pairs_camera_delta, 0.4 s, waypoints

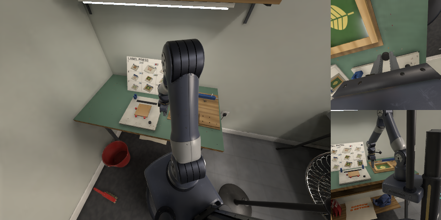R -1 22 800, 1 61 79, -21 77 -60, 21. Base. Camera 729, 0 -62 -79

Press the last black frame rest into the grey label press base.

position x=-149 y=+3 z=-2 rotation rx=+0.0 ry=-0.3 rz=+0.2 grip=-21 | base forward=+0 left=+0 turn_left=+0.0
